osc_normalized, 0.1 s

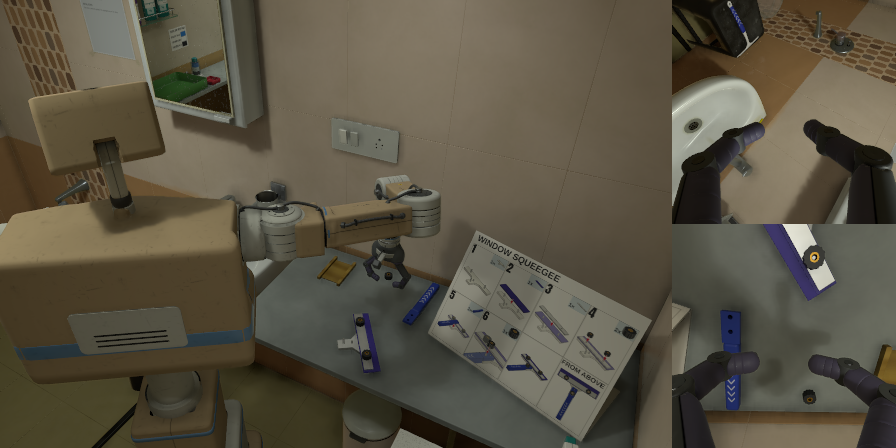R 267 -553 114, 0 0 -100, 59 81 0, 39, tips 0 -28 130, 0 28 130. L 452 286 271, 86 9 -51, 42 46 78, 35, tips 0 26 146, 0 -26 146. Base. Camera -799 -300 1076, 82 -9 -57, -11 -99 -1

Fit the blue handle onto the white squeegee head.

[0.008, -0.105, -0.054, -0.004, -0.004, -0.020, 0.37, 0.000, 0.000, 0.000, 0.000, 0.000, 0.000, 0.000, 0.000, 0.000, 0.000, 0.000, 0.000, 0.45, 0.000, 0.000, 0.000, 0.000, 0.000, 0.000, 0.000, 0.000, 0.000]
